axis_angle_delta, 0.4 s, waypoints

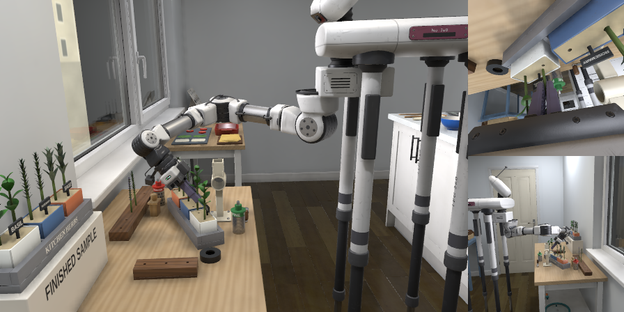R 602 148 126, -64 -5 -77, 8 -100 0, 4. Base. Camera 319 1207 539, 15 -96 -25, -99 -15 -3

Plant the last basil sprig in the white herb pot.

position: -0.2 -0.2 -1.2; rotation: -0.01 0.08 -1.00 0.1; gripper: 0.6
